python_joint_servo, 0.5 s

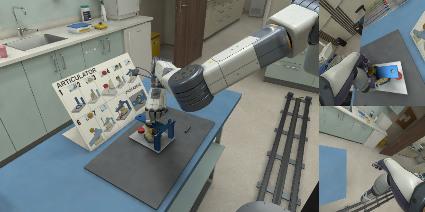R joints 106 15 -74 86 -111 99 -114, 583 2 538, 0 0 -100, 100 0 0, 96, tips 15 -12 123, 21 106 124, 4 106 125, -13 107 122, -28 104 102. L joints 10 64 -23 92 49 -114 156, 348 551 103, 1 0 -100, 83 -56 1, 15, tips 17 -24 107, 18 -65 108, 6 -43 74, -10 -41 66, -21 -39 60. Torso joints 875. Base. Camera -317 792 630, 78 -32 -54, -38 -92 0
right.servo_j([1.852, 0.269, -1.285, 1.508, -1.937, 1.722, -1.981])
right.gripper.move(0.096)
right.move_thumb(0.015, -0.012, 0.123)
right.move_index(0.021, 0.106, 0.124)
right.move_middle(0.004, 0.106, 0.125)
right.move_ring(-0.013, 0.107, 0.122)
right.move_little(-0.028, 0.104, 0.102)
left.servo_j([0.167, 1.114, -0.399, 1.604, 0.853, -1.983, 2.720])
left.gripper.move(0.015)
left.move_thumb(0.017, -0.024, 0.107)
left.move_index(0.018, -0.065, 0.108)
left.move_middle(0.006, -0.043, 0.074)
left.move_ring(-0.010, -0.041, 0.066)
left.move_little(-0.021, -0.039, 0.060)
torso.move(0.875)
base.move(0.000, 0.000, 0.000)

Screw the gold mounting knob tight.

right.servo_j([1.852, 0.268, -1.286, 1.507, -1.937, 1.721, -1.982])
left.servo_j([-0.089, 1.416, -0.497, 1.912, 0.646, -1.477, 2.289])
left.gripper.move(0.000)
left.move_thumb(0.018, -0.039, 0.102)
left.move_index(0.020, -0.052, 0.102)
left.move_middle(0.006, -0.043, 0.068)
left.move_ring(-0.010, -0.041, 0.060)
left.move_little(-0.020, -0.040, 0.054)
